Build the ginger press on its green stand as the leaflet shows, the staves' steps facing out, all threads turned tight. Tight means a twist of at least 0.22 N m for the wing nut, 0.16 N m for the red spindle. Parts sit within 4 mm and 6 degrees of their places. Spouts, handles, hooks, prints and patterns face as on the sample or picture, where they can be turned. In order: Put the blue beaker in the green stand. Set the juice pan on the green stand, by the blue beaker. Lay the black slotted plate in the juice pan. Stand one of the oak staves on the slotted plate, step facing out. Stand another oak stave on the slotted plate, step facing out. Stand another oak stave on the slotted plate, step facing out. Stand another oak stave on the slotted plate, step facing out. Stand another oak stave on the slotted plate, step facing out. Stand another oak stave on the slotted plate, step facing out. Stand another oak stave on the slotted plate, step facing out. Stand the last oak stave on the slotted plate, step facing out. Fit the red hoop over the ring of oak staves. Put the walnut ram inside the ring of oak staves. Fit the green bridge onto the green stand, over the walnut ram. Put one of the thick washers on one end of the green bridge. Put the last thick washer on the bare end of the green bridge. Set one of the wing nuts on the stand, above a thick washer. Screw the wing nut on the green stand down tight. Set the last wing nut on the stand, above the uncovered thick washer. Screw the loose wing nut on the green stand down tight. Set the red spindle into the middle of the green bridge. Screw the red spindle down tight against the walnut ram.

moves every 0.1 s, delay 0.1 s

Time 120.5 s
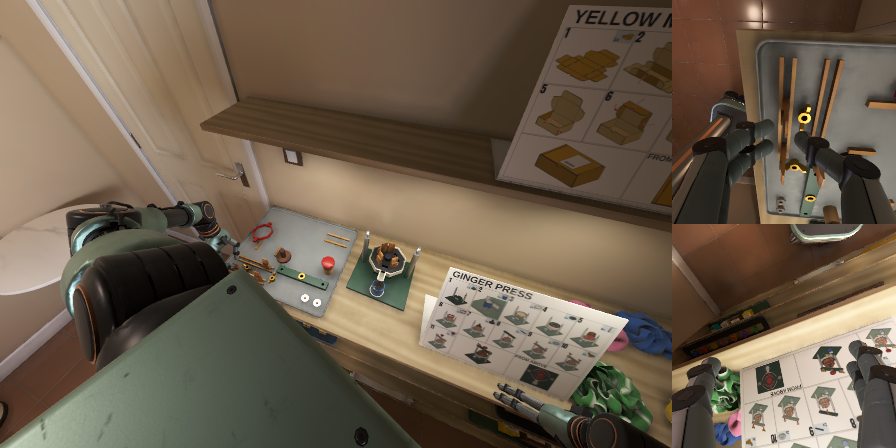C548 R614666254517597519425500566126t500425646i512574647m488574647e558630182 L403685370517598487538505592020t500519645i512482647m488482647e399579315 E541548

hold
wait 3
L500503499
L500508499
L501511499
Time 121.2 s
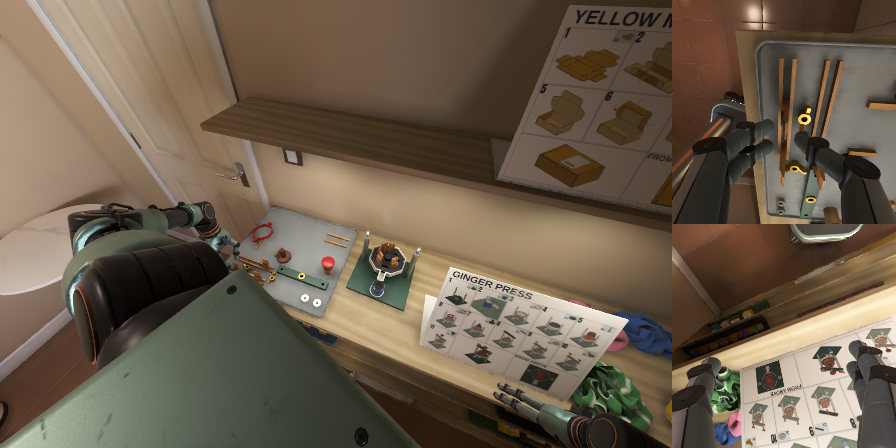C548 R614666254517597519425500566126t500425646i512574647m488574647e558630182 L403686370517598487538505592020t500519645i512482647m488482647e399580315 E541548

L501512499t500496500i500505500m500504500
L501512498m500505500
L500509498t500495500i500505500m500505500
L500505498t500495500i500506500m500505500
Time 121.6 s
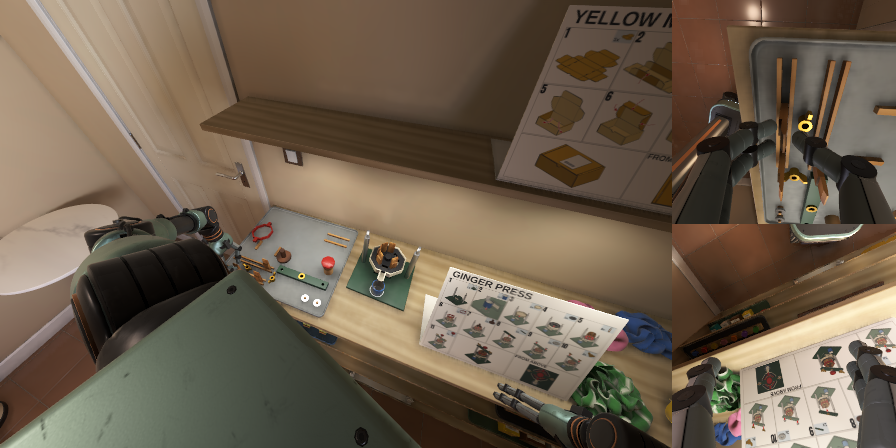C548 R614666254517597519425500566126t500425646i512574647m488574647e558630182 L403691370517598487538506592014t500516645i512486647m488485647e402587314 E541548

Lt500496500i500506500m500505500
Lt500496500i500506500m500505500
Lt500496500i500506500m500505500
Lt500500501i500503500m500506500
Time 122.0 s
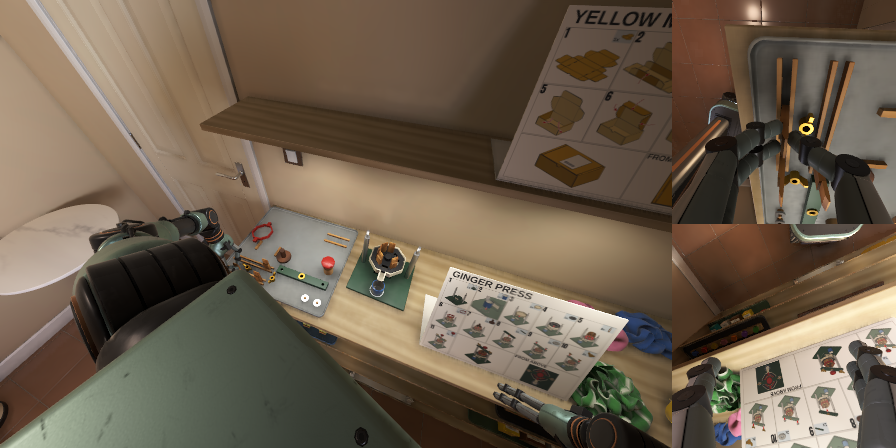C548 R614666254517597519425500566126t500425646i512574647m488574647e558630182 L403692370517598487538505592004t500512645i512491647m488490647e403589313 E541548

Lt500496498i500504498m500503498
Lt500488494i500509495m500508496
L500499499t500480489i500515492m500513493
L500497499t500479489i500516492m500515493
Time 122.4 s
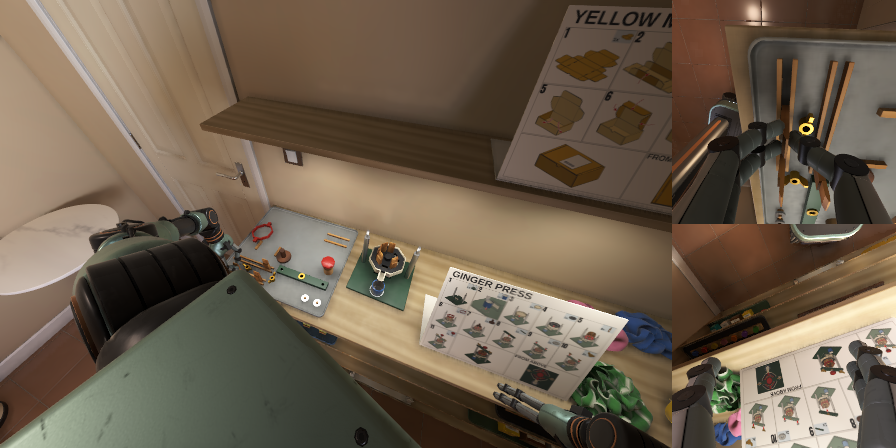C548 R614666254517597519425500566126t500425646i512574647m488574647e558630182 L403692370517598487538505592001t500511645i512493647m488492646e403589313 E541548

L500491499m500515493
L501484499
L503482499500504500500i500516492
L506483498500509500500
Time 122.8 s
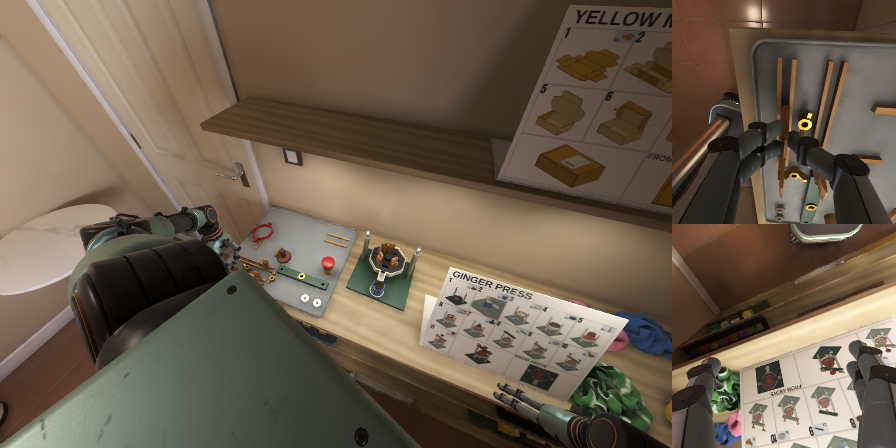C548 R614666254517597519425500566126t500425646i512574647m488574647e558630182 L404689370517598487538505592000t500510645i512493646m488492646e402586314 E541548

L510485498500513500500
L512487498500516499500
L514489498500519499500
L514490498500520500500
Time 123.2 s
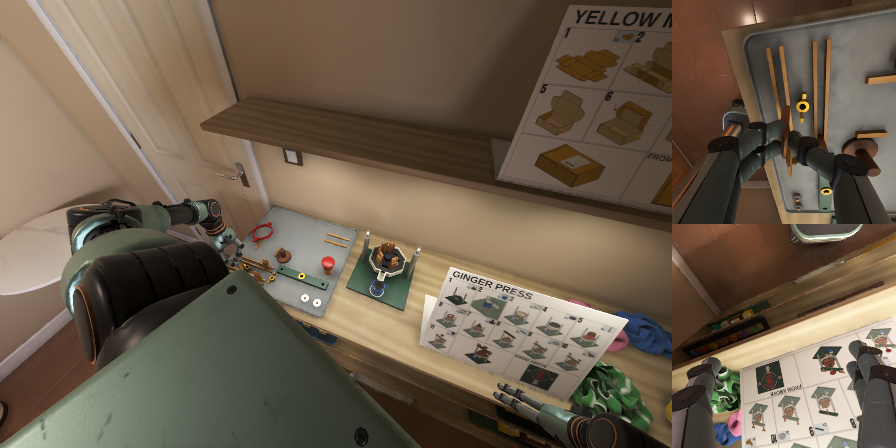C548 R614666254517597519425500566126t500425646i512574647m488574647e558630182 L407683370515598484556505583000t500510645i512493646m488492646e399578316 E541548

L514491498500520500500
L514492498500520500500
L514493497500520499500
L514493498501520499500
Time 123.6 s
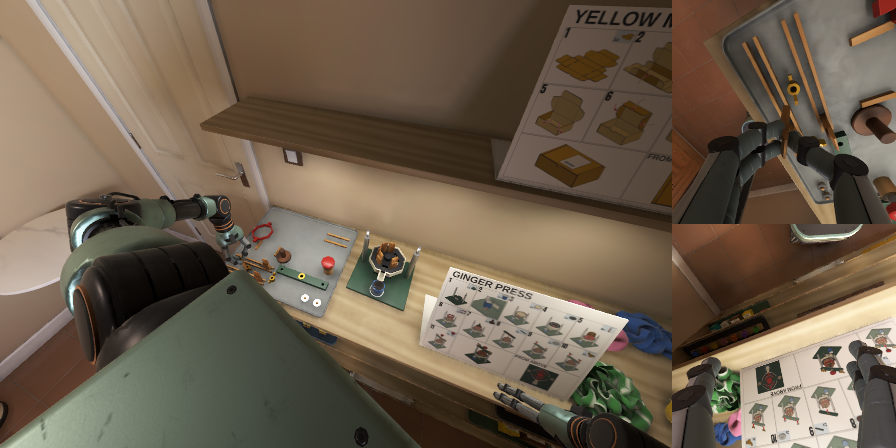C548 R614666254517597519425500566126t500425646i512574647m488574647e558630182 L413680370509598480577505563000t500510645i512493646m488492646e399576318 E541548

L514493498501520500500
L515494498500521500500
L514494498500520500500
L514494498500520500500
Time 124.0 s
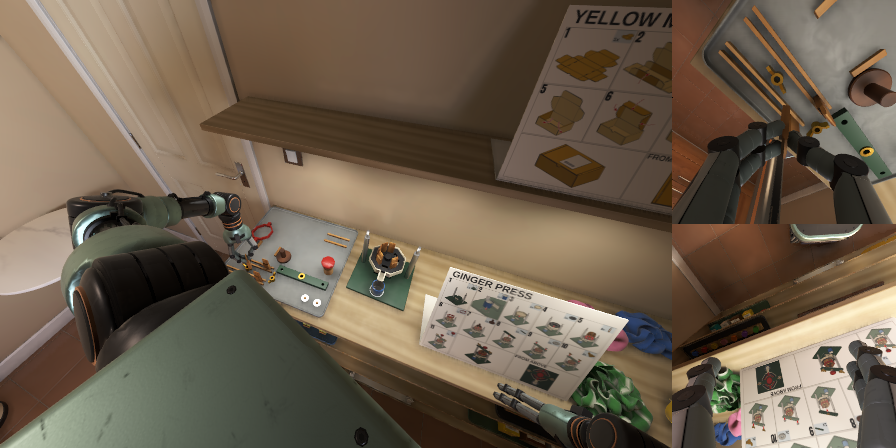C548 R614666254517597519425500566126t500425646i512574647m488574647e558630182 L419678369504598479592505538000t500510645i512493646m488492646e400575319 E541548

L514494498500520500500
L515495497500520499500
L515495497500520499500
L515495497500520500500
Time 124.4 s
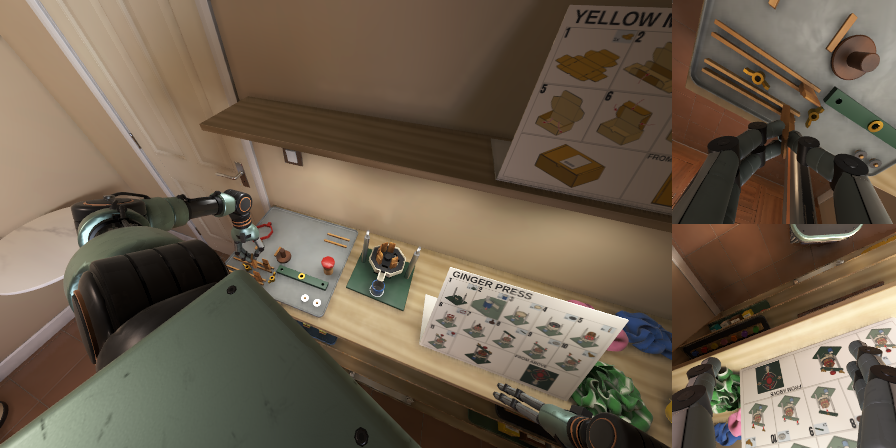C548 R614666254517597519425500566126t500425646i512574647m488574647e558630182 L425677369498598479599504510000t500510645i512493646m488492646e401577319 E541548

L517495497500520500500
L517495496500520500500
L518495495500520500500
L519495495500520500500
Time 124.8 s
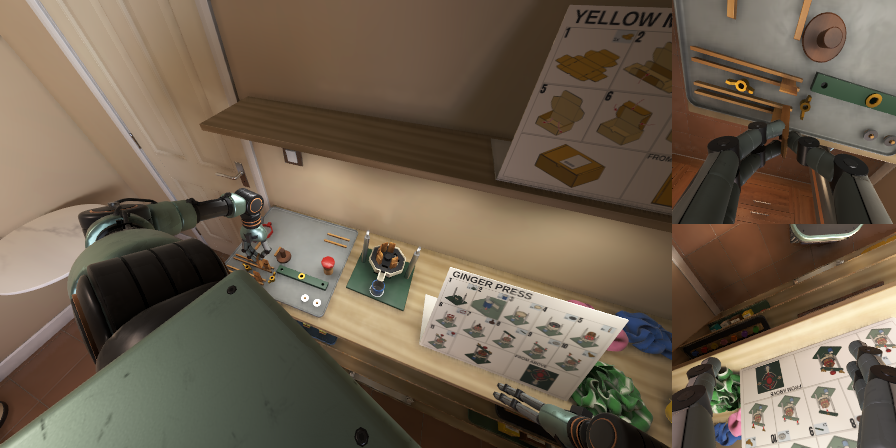C548 R614666254517597519425500566126t500425646i512574647m488574647e558630182 L431675368492598480598504481000t500510645i512493646m488492646e402580318 E541548

L519496495500520499500
L519496495500520499500
L521496494500520500500
L522495494501520500500
